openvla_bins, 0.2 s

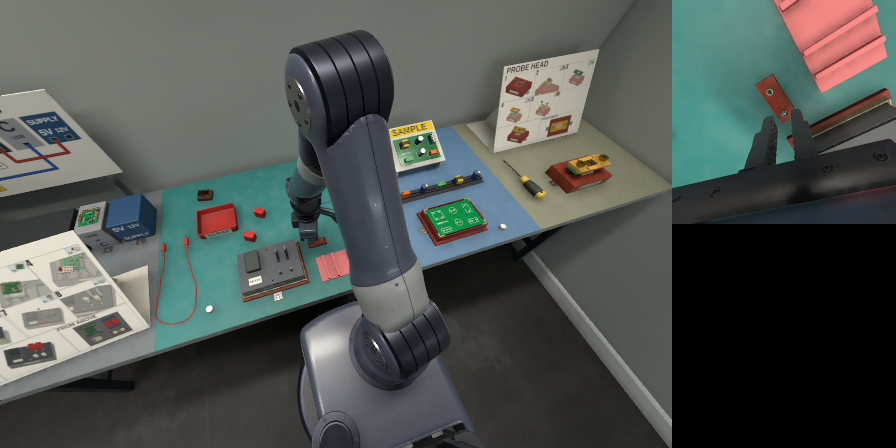R -74 39 793, 0 55 84, 6 84 -54, 18. Base. Head -17 57. Camera 732, 0 -54 -84

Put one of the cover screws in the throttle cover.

128 128 129 128 128 128 43 128 128 128 128 128
